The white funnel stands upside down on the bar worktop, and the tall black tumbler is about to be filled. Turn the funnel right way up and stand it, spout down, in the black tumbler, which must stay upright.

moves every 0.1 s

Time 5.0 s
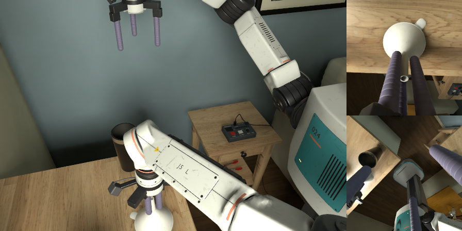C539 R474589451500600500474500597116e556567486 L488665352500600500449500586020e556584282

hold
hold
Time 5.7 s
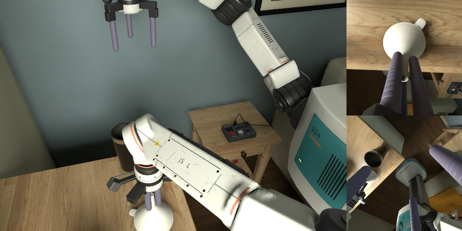C539 R470588446500600495473505596116e553568484 L488659352500600500449500586016e557582283

R482497474488497502460 L496459499505499501500e505493497
R483497475487497502460 L492452499510499501500e506495491
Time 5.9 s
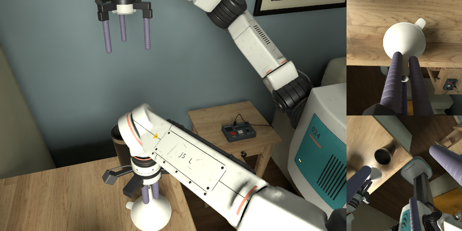C539 R466588441499599485470514594116e549570482 L486649352499600505448495585016e558580282

R486497477488497502460 L488449499515499502500e506499486
R488497478488497503500 L486453498518498502500e505504484
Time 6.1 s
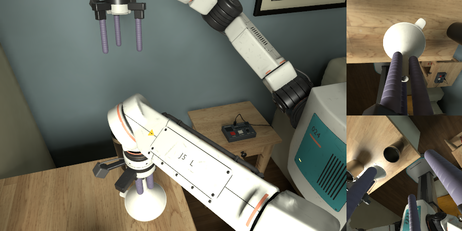C539 R463587436498597476468522592083e546572481 L483638352497598517447484584016e560579279

R489497479487497503460 L485459498519498502500e503509484
R489498481487497502460 L484465499519498503500e501512485
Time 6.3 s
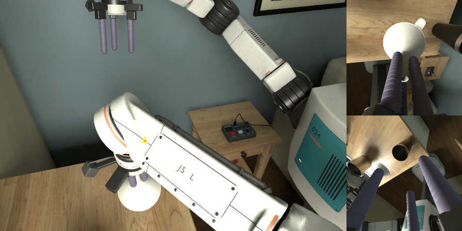C539 R460587431497594467465530589062e543575481 L479630352495595531447471580016e561580275

R490498482487497502500 L483469501519497503500e499514487
R492498482487497503500 L483473502519498503500
